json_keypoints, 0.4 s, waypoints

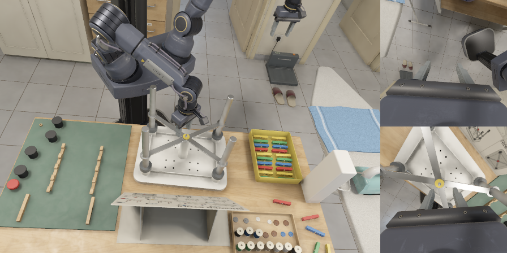R 508 -111 210, 1 0 -100, 19 -98 0, 46. L 365 507 382, 0 0 -100, -46 -89 0, 65. Base. Camera 981 -544 1061, -44 43 -79, 57 81 13
{"right": {"points": [506.4, -111.5, 330.1, 501.3, -79.1, 210.1, 513.9, -143.6, 210.1]}, "left": {"points": [365.3, 507.2, 501.8, 345.7, 469.3, 381.8, 385.2, 544.8, 381.8]}, "base": [0.0, 0.0, 0.000]}

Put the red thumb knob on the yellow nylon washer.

{"right": {"points": [428.3, -241.4, 330.3, 435.8, -206.8, 208.9, 434.6, -286.4, 212.2]}, "left": {"points": [364.7, 505.7, 502.5, 345.1, 468.1, 382.4, 384.7, 543.5, 382.5]}}
